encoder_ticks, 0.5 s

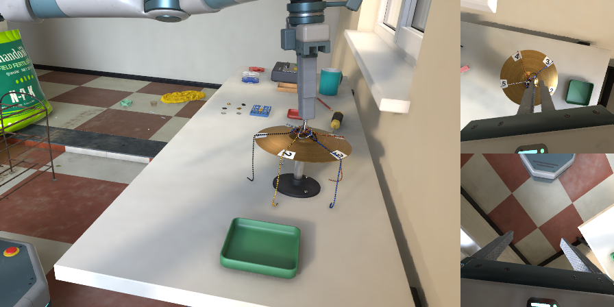R joints 96 8 -76 68 -91 106 -120, 691 -4 958, 0 0 -100, 0 100 0, 128. L joints 94 56 -75 43 75 -96 -132, 677 714 919, 11 8 -99, 89 -46 6, 13. Torso joints 565. Camera 1219 159 1153, -75 53 -40, 55 83 6
3135,2143,1182,2818,1018,3249,681,128,3115,2689,1191,2540,2904,955,549,13,565

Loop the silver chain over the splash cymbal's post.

3136,2143,1182,2819,1018,3250,682,128,3152,2727,1203,2616,2900,895,580,13,565
